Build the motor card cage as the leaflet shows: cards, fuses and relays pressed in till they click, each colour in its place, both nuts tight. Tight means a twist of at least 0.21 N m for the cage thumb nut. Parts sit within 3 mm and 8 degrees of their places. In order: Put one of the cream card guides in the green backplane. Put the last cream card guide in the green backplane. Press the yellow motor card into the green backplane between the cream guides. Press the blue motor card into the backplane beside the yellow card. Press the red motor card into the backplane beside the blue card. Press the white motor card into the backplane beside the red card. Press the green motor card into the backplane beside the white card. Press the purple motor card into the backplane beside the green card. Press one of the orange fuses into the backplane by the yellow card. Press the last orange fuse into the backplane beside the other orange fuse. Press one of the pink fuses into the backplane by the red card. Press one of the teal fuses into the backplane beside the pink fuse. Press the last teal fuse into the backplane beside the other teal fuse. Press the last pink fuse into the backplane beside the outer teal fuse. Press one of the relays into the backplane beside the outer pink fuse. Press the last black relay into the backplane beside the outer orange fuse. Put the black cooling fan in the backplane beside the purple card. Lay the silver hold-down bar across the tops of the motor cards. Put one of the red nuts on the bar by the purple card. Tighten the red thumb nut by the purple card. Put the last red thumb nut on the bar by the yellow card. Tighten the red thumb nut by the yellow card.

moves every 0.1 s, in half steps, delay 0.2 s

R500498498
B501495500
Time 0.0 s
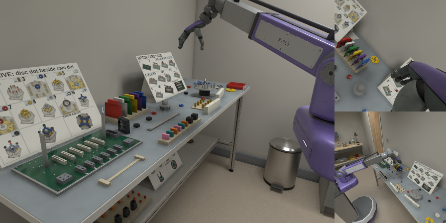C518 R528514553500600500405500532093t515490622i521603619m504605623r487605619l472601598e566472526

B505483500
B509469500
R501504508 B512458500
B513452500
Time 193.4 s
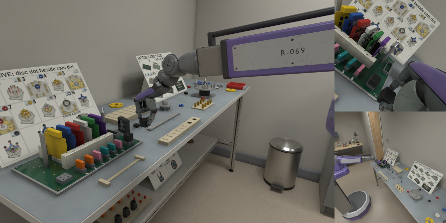C518 R478572441501600500414501551004t516529622i515564623m507532571r492528565l483531556e525517417

R420494403
R419494405
R419494405
R419494405
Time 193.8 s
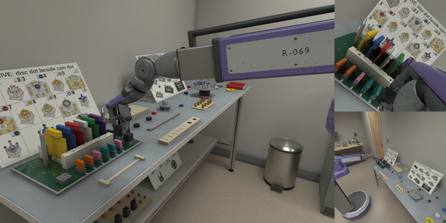C518 R460571419501600500414501551004t516529622i515564623m507532571r492528565l483531556e510516400

R419496405
R425500410
R432508419
R447528439
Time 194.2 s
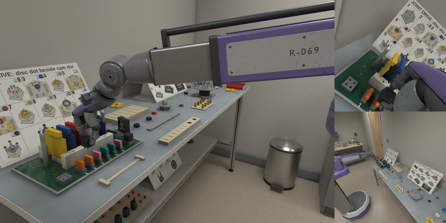C518 R442571398501600500414501551004t516529622i515564623m507532571r492528565l483531556e493516383

R465546459
R484548480
R497542494
R502524500
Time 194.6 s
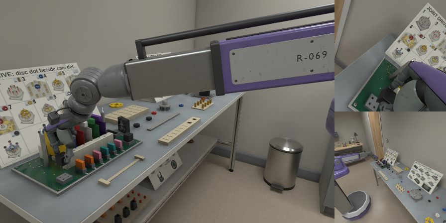C518 R431578386501600500414501551004t516529622i515564623m507533571r492528565l483531556e481521372

hold
hold
hold
hold
hold
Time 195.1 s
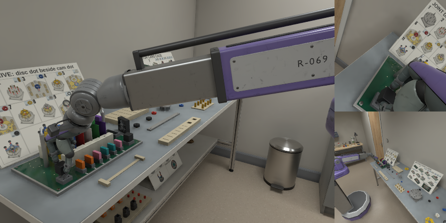C518 R431583386500600500414500551004t516529622i515564623m507533571r492528565l483531556e481526371

R504498502
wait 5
R502498500500500498500
R502502500
R502506502
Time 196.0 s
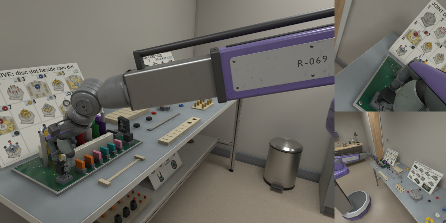C518 R431583386500600500414501551004t516529622i515564623m507533571r492528565l483531556e481526371

R502508502
R502510500
R502506500
R502504502
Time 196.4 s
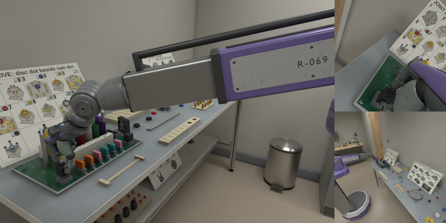C518 R431584386501600500414501551004t516529622i515564623m507533571r492528565l483531556e480528371

hold
hold
Rt502526489i503479494
Rt504535483i506468488r500501498
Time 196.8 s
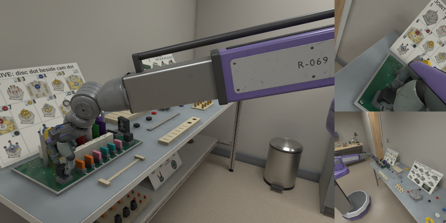C518 R431585386501600500414501551004t516529622i515564623m507533571r492528565l483531556e480528371

R502504500t504536482i506467487m500500499
R502508500
R502512502r500500498
R502516502
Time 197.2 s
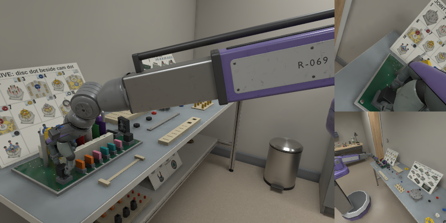C518 R431585386501600500414501551003t516530622i515564623m507533571r492529565l483531556e480528371

R502518502
R502522502
R502524502
R500518502
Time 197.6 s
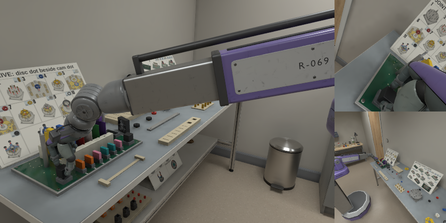C518 R431586386501600500414501551003t516531621i516565623m507533570r492529564l483531556e480529371

Rt504534483i506466486
hold
hold
R502514502t503529487i505471490
R502512502t501513496i502487497r500500499
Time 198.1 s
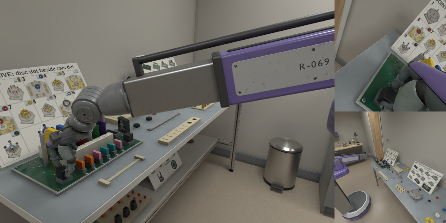C518 R431587386500600500414500551003t516530621i516564622m507533570r492529564l483531556e480530371

R500510502t500499500i501500500r500500501l501500500
R500508502i501500500r499500500l500500499
R502504502i500501500r500500499l499500500
R502494502t500500499r500500499l500500501
R502474502t500499500i499502500l500500501
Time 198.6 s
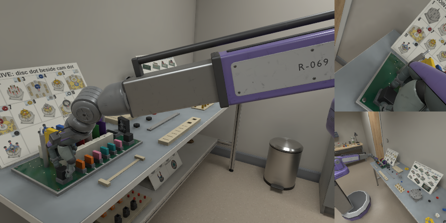C518 R431588386501600500414501551006t515528622i516566623m507533570r492529565l483531556e480531371

R504456502t500494500i500506500m500500503r500500503l501500503
R509438507t500490500i500510500m500500507l500500505
R518430514500502502500t500488500i500512500m500502511r499501509l500500506
R538442531500504500500t499489500i499512500m500503507l500501509
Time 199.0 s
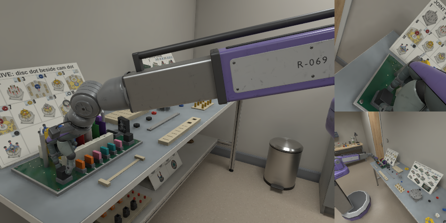C518 R431581386501600500414501551012t515524622i516570623m507533572r492529566l483531558e481523372

R556456550500506500500t500490500i500512499m500501505r500501504l500500505
R572470568500510500500t500490500i500511499m500501503r500501503
R580480581500510500500t500490500i500510498m500502506r500501503l500501502
R581482593500512500500i500506499
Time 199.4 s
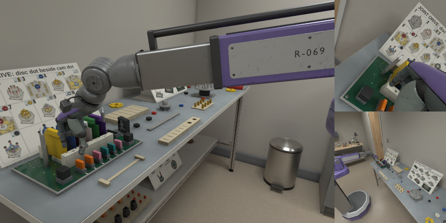C518 R438570393500600500415501553033t515512622i515584623m507535581r492530574l482531565e488516376

R572482598502512500500i500502500r500501503l500501505
R557482606502512498500t500499500
R544482615500512498500
R527482618500512500500
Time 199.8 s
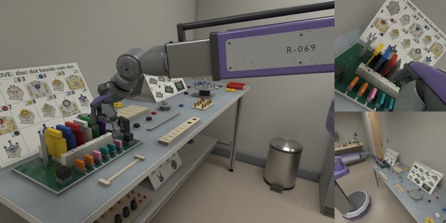C518 R457566415500600500421500561048t515502622i515593621m507536586r492531578l482532569e505511394

R515482621502512500500
R503484621502512500500
R492484624502512500500
R483484619502510500500
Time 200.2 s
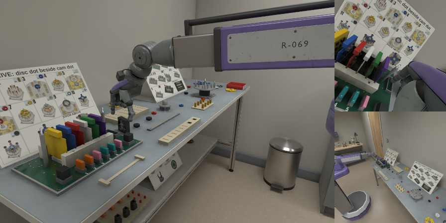C518 R462563437500600499426501567048t515502622i515593621m507537587r492531579l482532570e507509409

R480488610502510500500
R480504594502508500500
R484524575502506500500
R489550551502504500500
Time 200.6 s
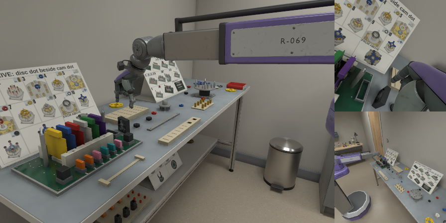C518 R459560466500600499432501573048t515502622i515593621m507537587r492531579l482532570e499508435

R492568531502504500500
R496564516
R499548504
R502524500
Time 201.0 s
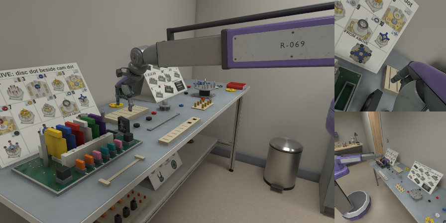C518 R456570476500600500434501575048t515502622i515593621m507537587r492531579l482532570e496516441

hold
hold
hold
hold
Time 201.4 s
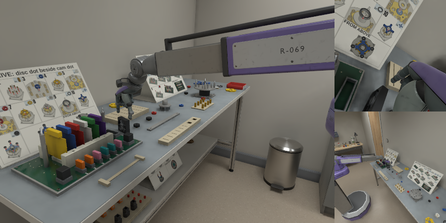C518 R456576476500600500434500575048t515502622i515593621m507537587r492531579l482532570e496522442

hold
R500498498
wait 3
R501512496500498500500t500503500i500497500
R501524492500496500500t500505500i500495501
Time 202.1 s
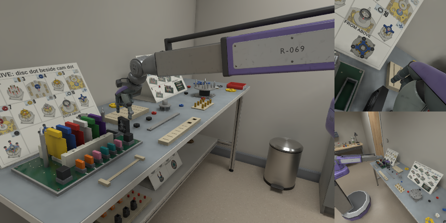C518 R456576476500600500434500575048t515502622i515593621m507537587r492531579l482532570e496522442

R501528494i500497500
R502524496500498502500t500503500i500499500
R502518498t500503500i500496500
R502510500500500500500i500493501
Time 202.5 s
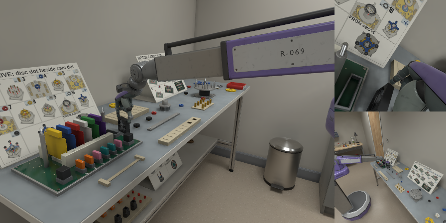C518 R456582475500600500433500574041t515506622i515589622m507537587r492531579l482532570e496525441

R502504500i500490501
Rt500502500i500490500
Rt500499500i500497500
Rt500507500i500492500m500499499r500499498l500500499
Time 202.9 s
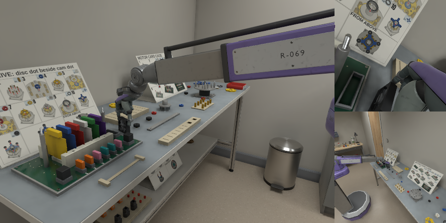C518 R456584475500600500433500574036t515508622i515581623m507537587r492531579l482532570e496528441

Rt501517499i501485500m500498496r500499496l501499497
Rt501523497i502478498l501499496
Rm500498496r500499496l502499496
Ri502478497m500498496r500499496l501499496
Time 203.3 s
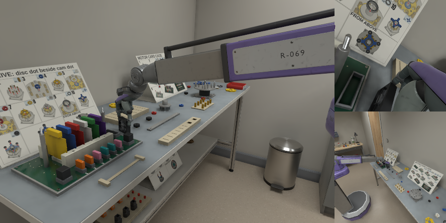C518 R456584475500600500433500574034t515509622i515579623m507535584r492531577l483532568e496528441

Rm500498496r500499496l501499496
R502496500m500499496r500499496l501499496
R500478500m500499496r500499496l501500496
R500456498m500499496r500499496
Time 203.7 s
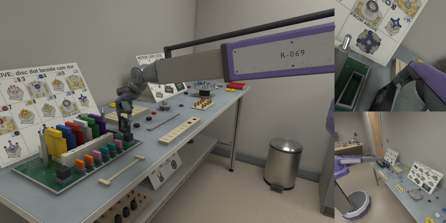C518 R456583475500600500433500574032t515509623i515578623m507533579r492529572l484530562e496528441

R497444494498496500500m500499496r500499496l500500498
R492446487496492498500m500499496r500499496l500500498
R479468475495484495500
R469488462493476491500t502521496m500500497r500500497l500501499
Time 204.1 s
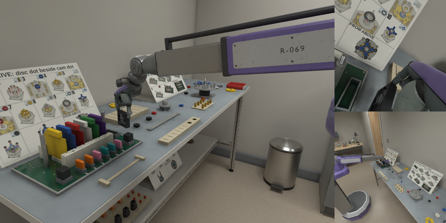C518 R455575474501600499431501572031t515509623i515578623m507532574r492528568l484530559e496521441

R460498452491470489500
R458500450491468489500
R472508466493478491500t501521496m500501499r500501498
R488518484497490496500
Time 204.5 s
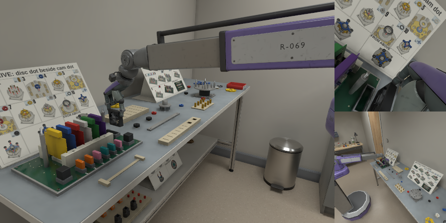C518 R447572464510599494418511556031t516509623i515579623m507532571r492528566l483531557e487516440

R497514496498496500500
hold
hold
hold
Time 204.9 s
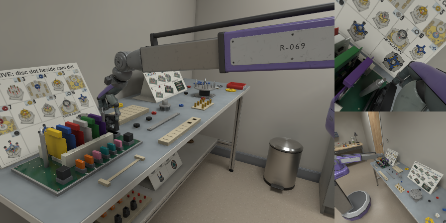C518 R445575462512599493415514551031t516509623i515579623m507532570r492529565l483531557e484518440

R504496501500500502500
R504496502499500506500
R502500502499500506500
R502506500499500504500
R502508498
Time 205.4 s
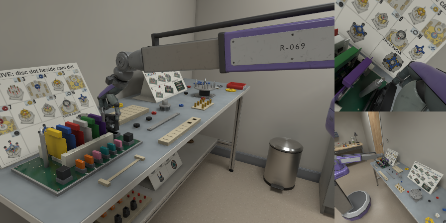C518 R445575462509599493415512551031t516509623i515579623m507532570r492529565l483531557e486518440

R502508500t499521496r499500498
R500506502
R496504501
R498502500501500504500
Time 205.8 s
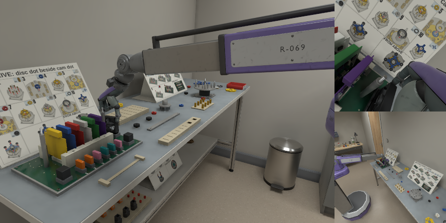C518 R445577462508599493415511551031t515509623i515579623m507532570r492529565l483531557e486520440

R506502497505500509500
R511502495508500513500
R508506497507500511500
R506508499
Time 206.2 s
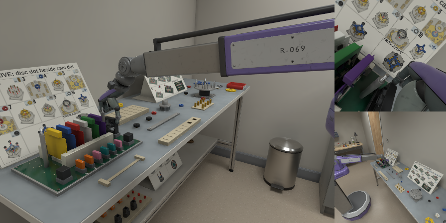C518 R445578462503600496414505551031t514509623i515579623m507532570r492529564l483531556e489523438

R504510499
R502510498
R502504498
hold
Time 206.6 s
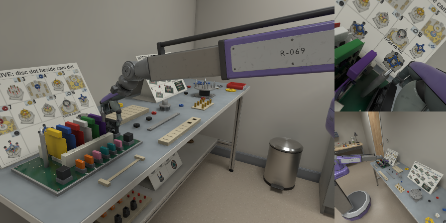C518 R445581462501600497414502551031t514510623i515579623m507532570r492529564l483531556e491525437

hold
R502500500t501515498i502484499r500500499
Rt500504500i500495500
Rt500499500i500501500r499500500l499500500
R502498500r499500500l499500500
Rt500499500r500500499l501500500
R502494500i500501500r501500500l501500500
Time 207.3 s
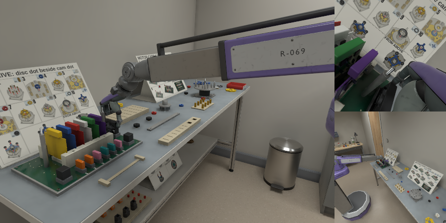C518 R445581462501600497414502551034t515508623i515581623m507532570r491529565l482531556e491525437

R502478498t500497500i500503500
R502460498t500494499i500509499m500501506r500500503l500499504
R502450500t500493499i500510498m500502510r499501506l500499507
R502450500t500496500i500507499m500502511l500500507
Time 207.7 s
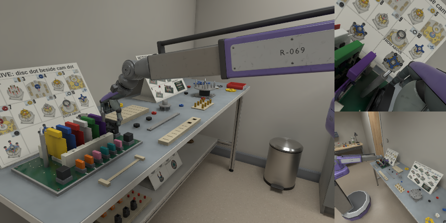C518 R445578462501600497414502551037t515506623i515584623m507533570r492529565l483531556e491524437

R502468500t500499500m499502509l500500507
Rt500501500m499502507r500501503l500502508
Rr500501503
Rr500501503l500502504
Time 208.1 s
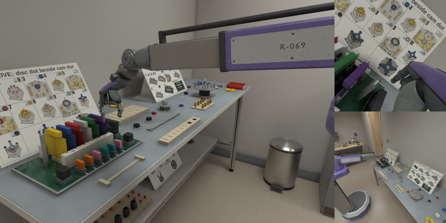C518 R445570462501600497414502551048t515501622i515592622m506535583r491530572l482530564e491516437

Rr500501502l501501502
Rt500499500i500502500r500500501l501500501
Rt500496500i500505499r500500501
Rt500492500i500509498
Rt501490500i501509498r500500501l500501501
